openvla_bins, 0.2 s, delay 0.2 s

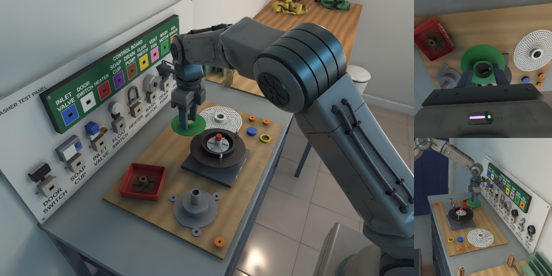R -54 -55 820, -4 72 69, 44 -61 66, 47. Base. Camera 1527, 4 -72 -69

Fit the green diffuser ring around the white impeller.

152 138 127 128 128 128 85 128 128 128
